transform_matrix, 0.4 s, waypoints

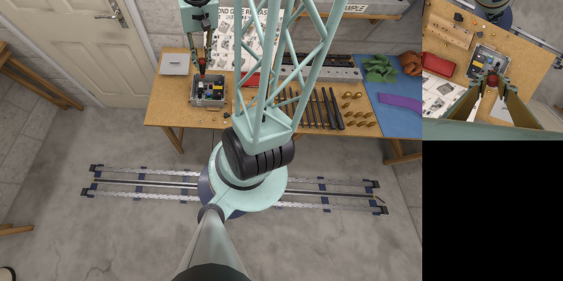R 453 -206 1048, 0 0 -100, 54 84 0, 28. Base. Head -45 69. Camera 20 170 1557, 26 -26 -93, -71 -71 0
matrix: -0.844 0.536 0.001 0.453 0.536 0.844 -0.002 -0.206 -0.002 -0.001 -1.000 1.048; gripper: 0.028
base: 0.000 0.000 0.000
head: -0.787 1.199

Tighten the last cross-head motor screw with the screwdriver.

matrix: -0.997 -0.076 0.002 0.453 -0.076 0.997 -0.006 -0.206 -0.002 -0.006 -1.000 1.049; gripper: 0.000
